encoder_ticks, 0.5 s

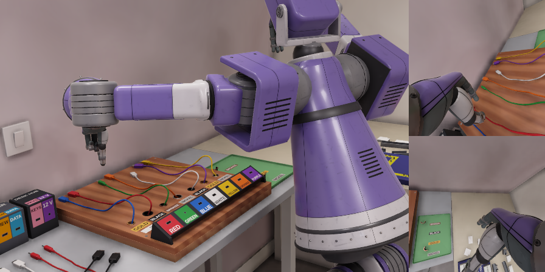R joints 135 27 -96 18 -90 106 -171, 562 -369 436, -44 18 -88, 83 -29 -47, 96, tips 15 -12 123, 21 106 124, 4 106 125, -13 107 122. L joints 120 71 -112 97 83 -43 16, 536 342 177, 0 0 -100, -97 25 0, 16, tips 15 -25 124, 15 -68 125, 6 -44 74, -10 -41 66. Torso joints 489. Base. Camera -771 825 645, 80 -52 -29, -55 -83 -5
3582,2357,958,2248,1029,3251,107,96,15,-12,123,21,106,124,4,106,125,-13,107,122,3413,2852,777,3154,2989,1560,2231,16,15,-25,124,15,-68,125,6,-44,74,-10,-41,66,489,0,0,2048

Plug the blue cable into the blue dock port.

3582,2357,958,2248,1029,3251,107,96,15,-12,123,21,106,124,4,106,125,-13,107,122,3377,2829,780,3089,3028,1602,2021,15,15,-26,124,15,-68,125,6,-44,74,-10,-40,66,489,0,0,2048
